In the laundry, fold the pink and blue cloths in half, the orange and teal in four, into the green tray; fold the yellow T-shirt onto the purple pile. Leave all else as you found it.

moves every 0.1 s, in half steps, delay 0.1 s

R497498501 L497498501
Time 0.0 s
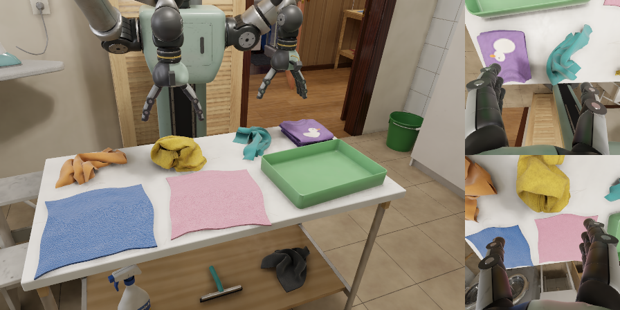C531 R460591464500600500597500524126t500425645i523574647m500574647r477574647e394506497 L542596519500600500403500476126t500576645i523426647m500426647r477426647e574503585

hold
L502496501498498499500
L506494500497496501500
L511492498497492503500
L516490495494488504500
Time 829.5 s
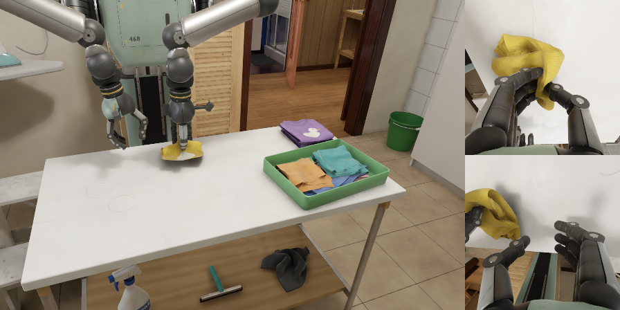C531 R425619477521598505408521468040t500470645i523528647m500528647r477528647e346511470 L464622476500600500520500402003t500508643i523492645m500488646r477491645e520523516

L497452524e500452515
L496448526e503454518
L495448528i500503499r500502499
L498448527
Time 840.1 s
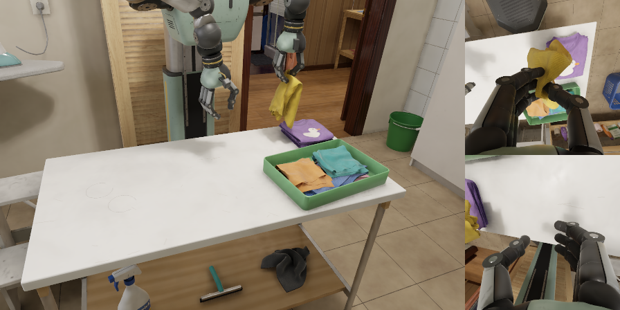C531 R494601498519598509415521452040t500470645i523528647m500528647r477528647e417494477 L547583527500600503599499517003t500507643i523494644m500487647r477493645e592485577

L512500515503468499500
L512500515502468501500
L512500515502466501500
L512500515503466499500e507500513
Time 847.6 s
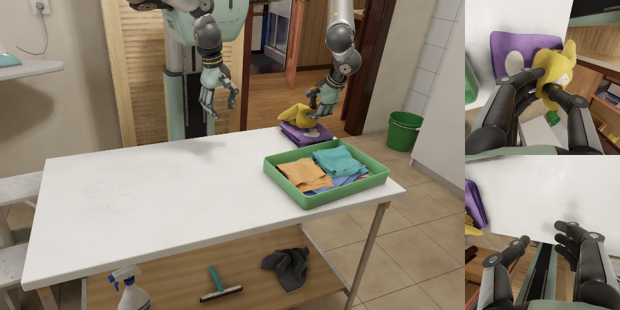C531 R494601498519598509415521452040t500470645i523528647m500528647r477528647e417494477 L573613524481587546467450580002t500507643i523495644m500487647r477493645e584508556

L506518476
L506520476
L507518479
L506514485498500499500
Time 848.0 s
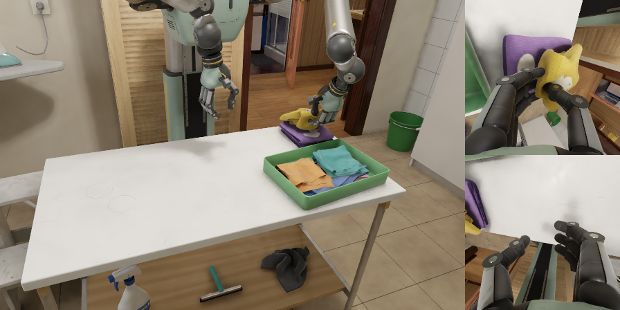C531 R494601498519598509415521452040t500470645i523528647m500528647r477528647e417494477 L574617519481586547468449580002t500507643i523495644m500487647r477493644e578513550

L504510488
L502506496498500499500
hold
L501498503
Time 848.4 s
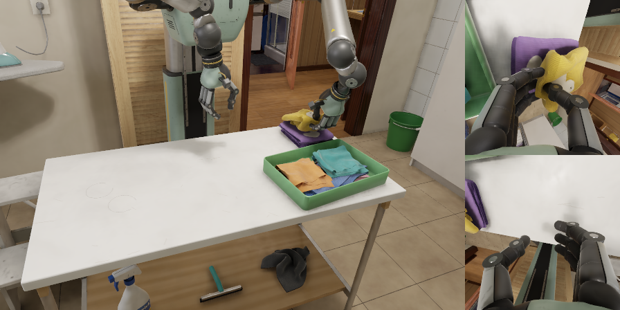C531 R493601498519598509415521452040t500470645i523528647m500528647r477528647e417494477 L575620516481586547468450580002t500507643i523495644m500487647r477493644e575516547

hold
hold
L498500499496500498500
L498502495495500497500
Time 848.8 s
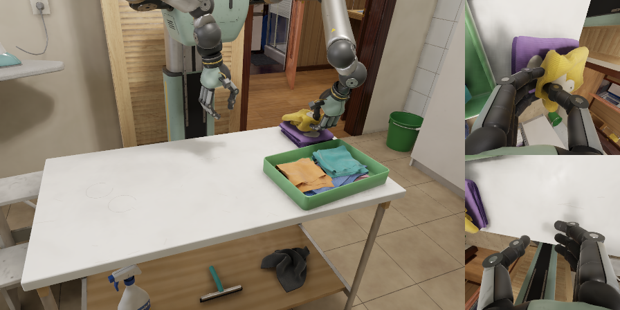C531 R494601498519598509415521452040t500470645i523528647m500528647r477528647e417494477 L575620516481587546467450580002t500507643i523495644m500487647r477493645e575516547

L500502491495500497500
L500502491495500497500
hold
L499500502498500499500
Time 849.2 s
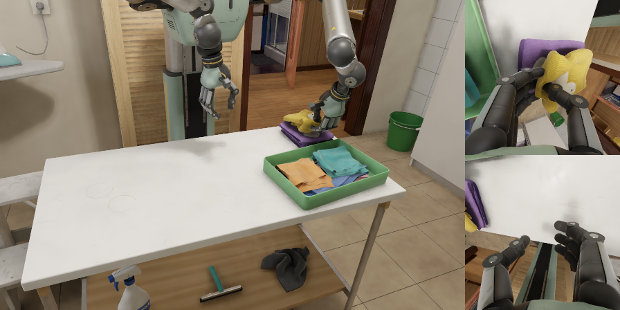C531 R494601498519598509415521452040t500470645i523528647m500528647r477528647e417494477 L575620514483589543466454582002t500507643i523495644m500487647r477493645e576516548

hold
hold
hold
Lt500493497i500501500
L498498504497500501500r500501500
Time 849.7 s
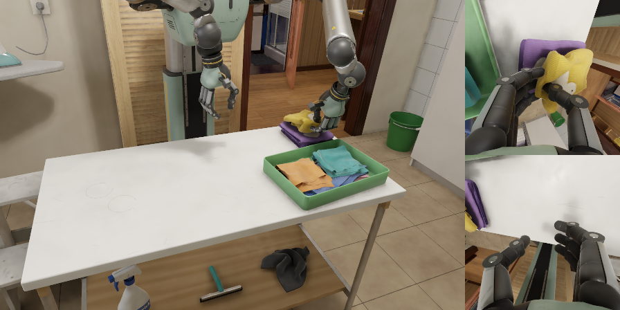C531 R494601498519598509415521452040t500470645i523528647m500528647r477528647e417494477 L575621513483589542466455583002t500507643i523495644m500487647r477493645e576516548

L498498504496500500500t500496498i500499500m500506498r500500501
L500498504496500498500t500502500i500496501m500503499r500497501
L500498504496500498500t500508502i500492502m500499500r500493502
L499498502496500498500t500507502i500494502m500501500r500495501
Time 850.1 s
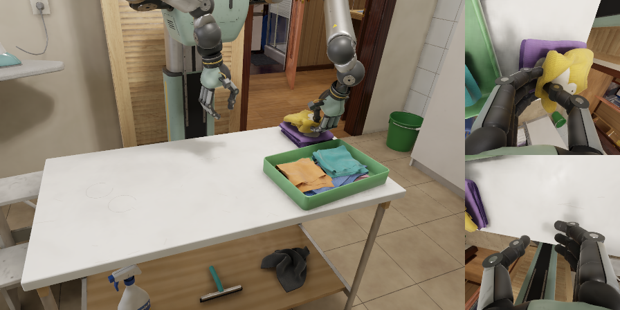C531 R494601498519598509415521452040t500470645i523528647m500528647r477528647e417494477 L575621514484590540466457584004t500509643i523492645m500487647r477491646e578515549

L499498502496500498500t500510502i500493501m500497500r500494501
L501498503496500498500t500504501i500498501m500499500r500498500
L501496503496500498500t500505500i500495500m500495500r500496500
L501496503496500498500t500501500i500498500m500498500r500498500
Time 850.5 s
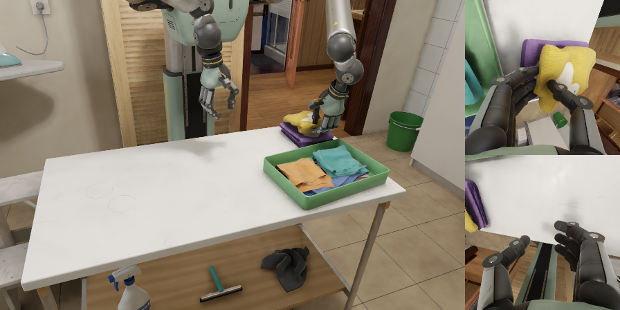C531 R494601498519598509415521452040t500470645i523528647m500528647r477528647e417494477 L575620513485591538466459585013t500517645i523485647m500486647r477486647e580514551

L499498502496500500500t500504500i500496500m500495500r500495500
L500498500494500499500t500501500i500499500m500499500r500498500
L503496495489500494500t500505500i500496500m500496500r500496500
L507494488483500493500t500502500i500499500m500499500r500499500
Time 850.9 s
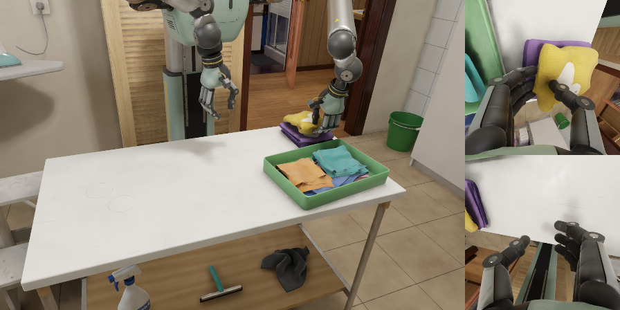C531 R494601498519598509415521452040t500470645i523528647m500528647r477528647e417494477 L576620513486593535466462586019t500519645i523482647m500482647r477482647e582513553

L510492481481500492500t500505500i500496500m500496500r500496500
L511488474480498491500t500501500i500499500m500499500r500499500
L510480472480500491500t500504500i500495500m500496500r500496500
L511470474480500491500t500501500i500498500m500499500r500499500
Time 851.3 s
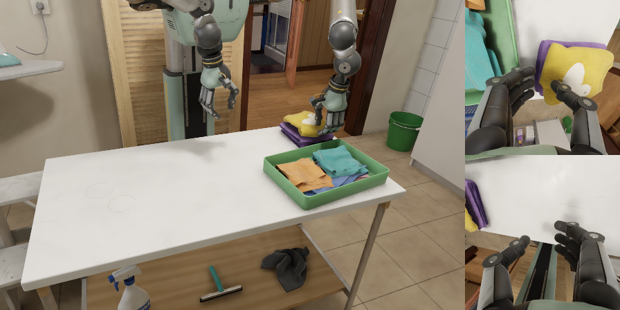C531 R494601498519598509415521452040t500470645i523528647m500528647r477528647e417494477 L578618507492598520463479590026t500523645i523480647m500479647r477479647e587511558

L507458488483500493500t500504500i500495500m500496500r500496500
L502450501487500495500t500501500i500499500m500499500r500499500
L498454508490500497500t500504500i500496500m500496500r500496500
L496462507495500497500t500507500i500494500m500493500r500493500
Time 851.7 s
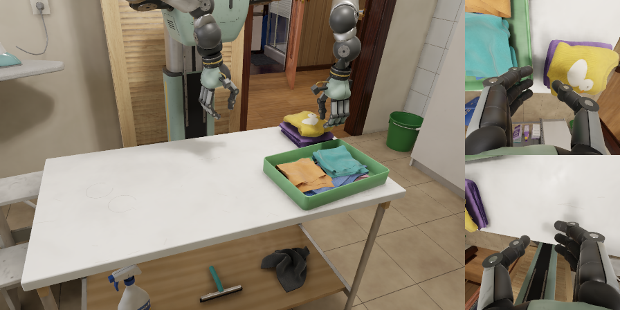C531 R494601498519598509415521452040t500470645i523528647m500528647r477528647e417494477 L579609504497600508463491592031t500525645i523476647m500476647r477476647e591505564

L497476505t500509500i500491500m500491500r500491500
L498492504500500500500
Li500496500
hold
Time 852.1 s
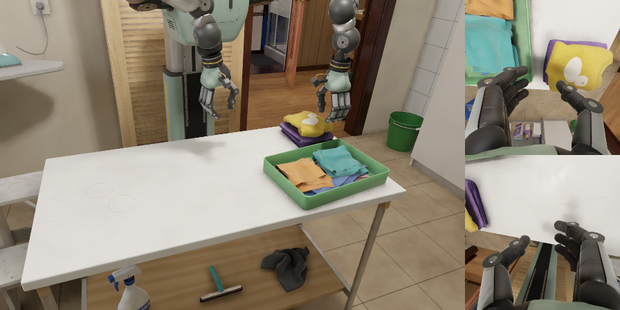C531 R494601498519598509415521452040t500470645i523528647m500528647r477528647e417494477 L579605505498600506463493592047t500533645i523468647m500468647r477468647e593502567

hold
hold
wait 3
L495500518498500499500t500499500i500501500m500501500r500501500
L492502536t500498500i500502500m500502500r500502500
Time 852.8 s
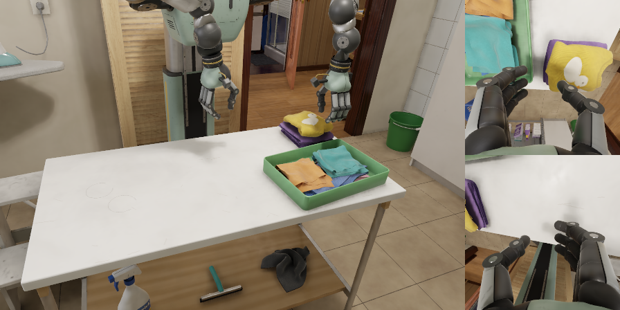C531 R494601498519598509415521452040t500470645i523528647m500528647r477528647e417494477 L579606505498600507463493593049t500534645i523467647m500467647r477467647e593502567

L488506553496500498500i500501500r500501500e524496535
L485510562495500497500t500494499i500503499m500504499r500503499e526496541
L483518566494500499500t500497500i500503500m500503500r500503500e529504544
L483524561496500500500t500497500i500502500m500502500r500502500e528514542
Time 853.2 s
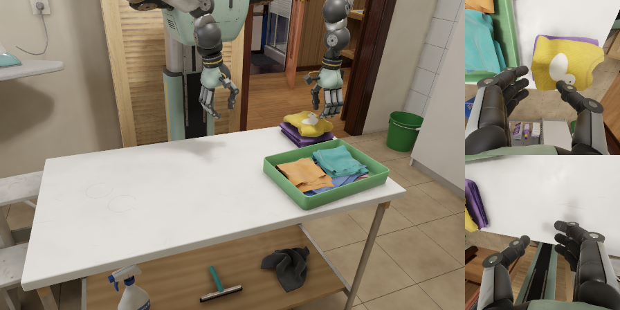C531 R494601498519598509415521452040t500470645i523528647m500528647r477528647e417494477 L576608517499600503463497593043t500531645i523469646m500470647r477469646e598501576

L485526549496500498500t500494499i500504500m500504500r500504500e523528530
L488528536496500498500t500499500i500502500m500502500r500502500e520538522
L491528520t500497500i500502500m500502500r500502500
L498526508t500501500
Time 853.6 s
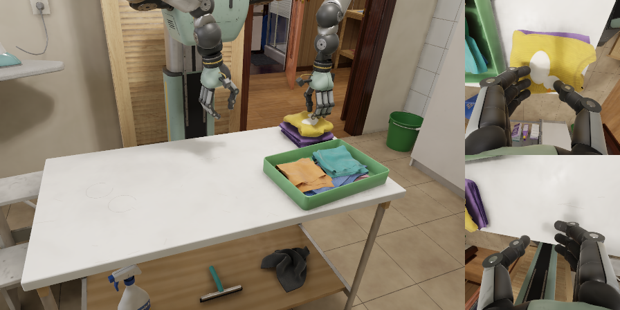C531 R494601498519598509415521452040t500470645i523528647m500528647r477528647e417494477 L573614526500600500463500593037t500528645i523472647m500473647r477472647e604506584

L498526504
L498524504
L498522504
L499520502m500499500
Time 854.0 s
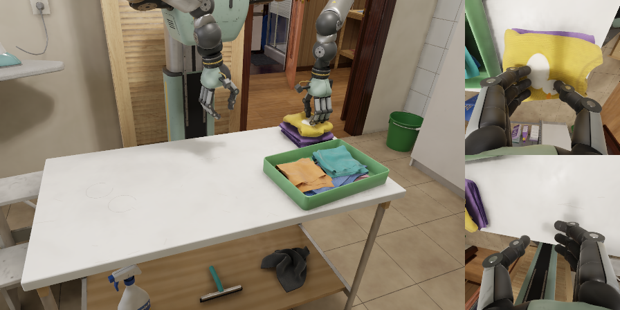C531 R494601498519598509415521452040t500470645i523528647m500528647r477528647e417494477 L573620527500600500463500593037t500528645i523473647m500474647r477473647e604510583

L499514502
L499510502t500501501
hold
hold
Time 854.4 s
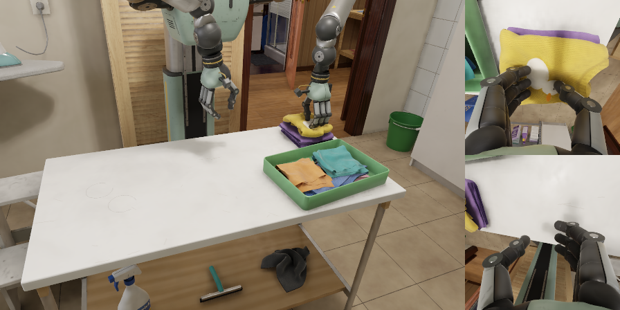C531 R494601498519598509415521452040t500470645i523528647m500528647r477528647e417494477 L573623527500600500463500593037t500528645i523473647m500473647r477473647e604512582

hold
hold
Lt500502500
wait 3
L499492502
L499480502
L498468504
L498458504i500499500r500499500
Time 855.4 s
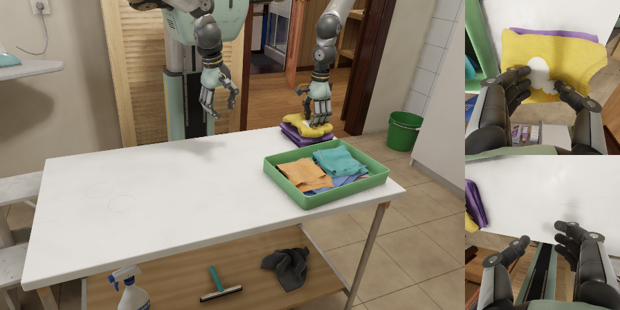C531 R494601498519598509415521452040t500470645i523528647m500528647r477528647e417494477 L573621527500600500463500593038t500529645i523473647m500473647r477473647e605511583

L497454501500502500500
L497454501500506500500t500502500i500498500m500498500r500498500e495470504
L494452503500512500500t500503500i500497500m500497500r500497500
L486452506500520500500t500501500i500498500m500498500r500498500
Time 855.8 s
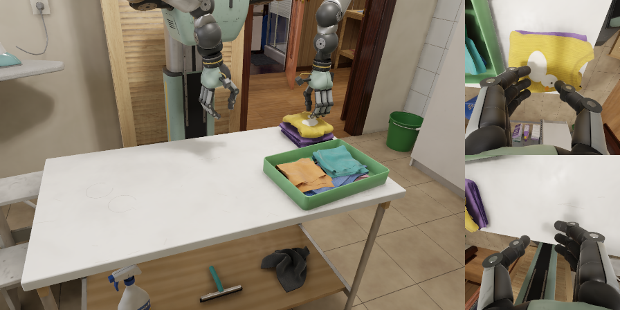C531 R494601498519598509415521452040t500470645i523528647m500528647r477528647e417494477 L573611527500600500465500594040t500530645i523472647m500473647r477472647e605506585

L480452508500524500500t500504500i500496500m500495500r500496500
L477452510501524498500t500502500i500498500m500498500r500498500
L473452508500524500500t500505500i500496500m500495500r500496500
L470454509500524500500t500502500i500499500m500499500r500499500
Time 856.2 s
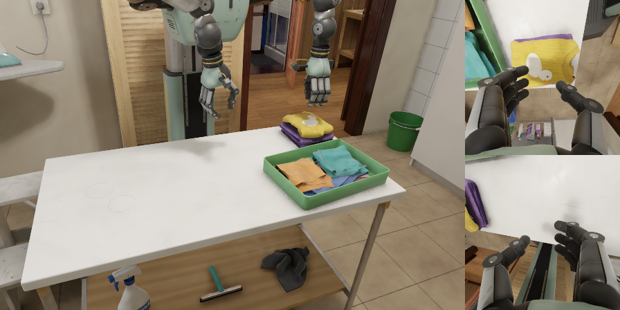C531 R494601498519598509415521452040t500470645i523528647m500528647r477528647e417494477 L569601528500600500481500598046t500533645i523469647m500469647r477469647e604500587

L472458510500524500500t500504500i500496500m500496500r500496500
L473458508500524500500t500502500i500498500m500499500r500498500e488470498
L474462507502526501500t500505500i500495500m500495500r500495500
L474464507502530501500t500502500i500499500m500499500r500499500
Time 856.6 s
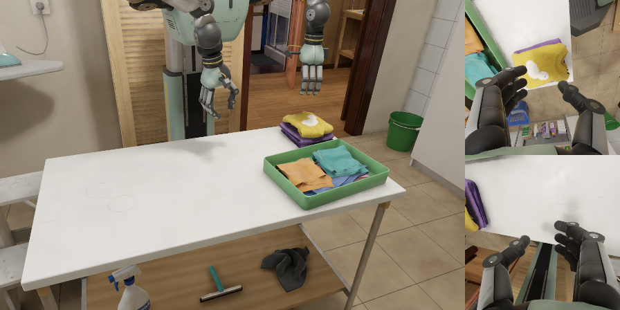C531 R494601498519598509415521452040t500470645i523528647m500528647r477528647e417494477 L564592530500600499499501600052t500536645i523466647m500466647r477466647e602494588

L476466508500530500500t500504500i500496500m500496500r500496500
L475466505500530500500t500502500i500498500m500499500r500498500
L475468505500532500500t500505500i500495500m500495500r500495500
L475472505500530500500t500502500i500499500m500498500r500499500
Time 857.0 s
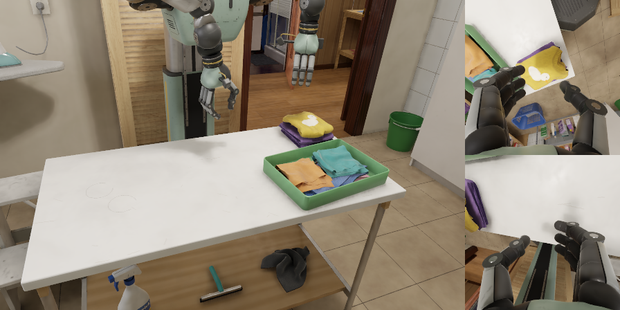C531 R494601498519598509415521452040t500470645i523528647m500528647r477528647e417494477 L558584531500600500522500598058t500539645i523463647m500463647r477463647e600489588

L480478503500524500500t500504500i500496500m500496500r500496500
L485484503500516500500t500507500i500494500m500493500r500494500
L492492503500508500500t500509500i500491500m500491500r500491500
Lt500507500
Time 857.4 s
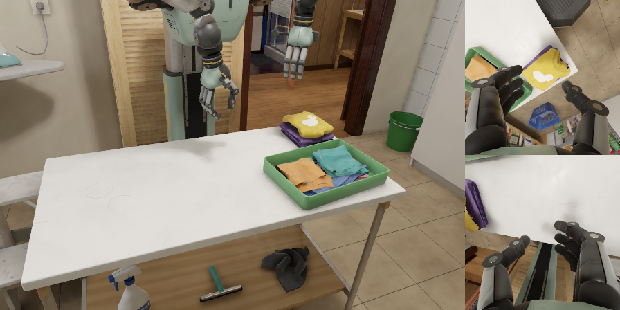C531 R494601498519598509415521452040t500470645i523528647m500528647r477528647e417494477 L554580531500600500540500592067t500543645i523459647m500459647r477459647e598486587

Li500496500r500496500
Lm500499500
L498498504
hold
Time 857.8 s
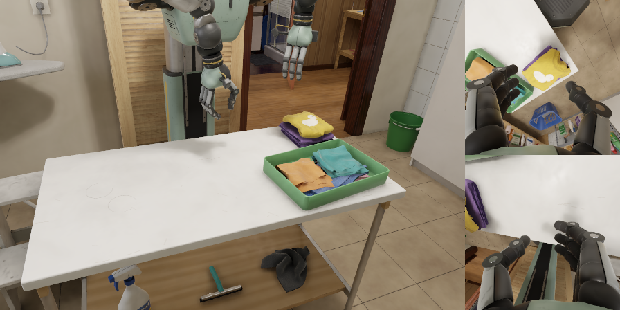C531 R494601498519598509415521452040t500470645i523528647m500528647r477528647e417494477 L554579531500600500541500591079t500549645i523452647m500452647r477452647e598485587

hold
hold
hold
hold
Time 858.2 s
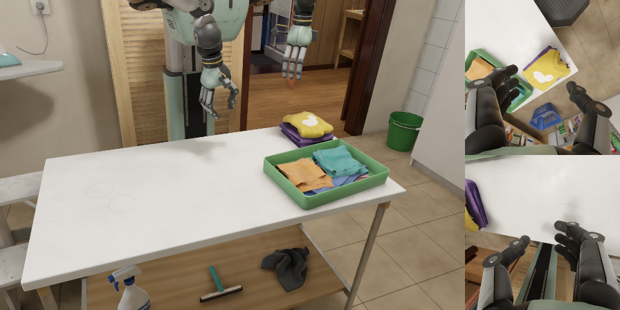C531 R494601498519598509415521452040t500470645i523528647m500528647r477528647e417494477 L554579531500600500540500591080t500549645i523452647m500452647r477452647e598485587

hold
hold
hold
hold
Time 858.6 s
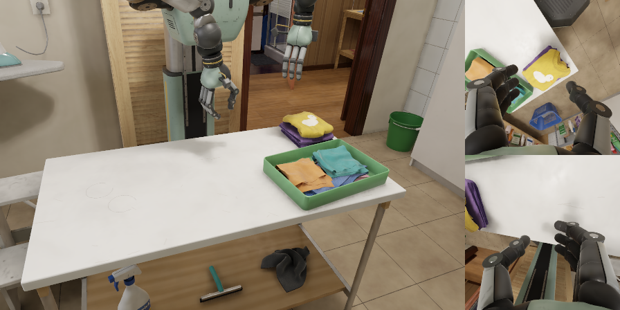C531 R494601498519598509415521452040t500470645i523528647m500528647r477528647e417494477 L554579531500600500540500591080t500549645i523452647m500452647r477452647e598485587

hold
hold
hold
hold
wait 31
done
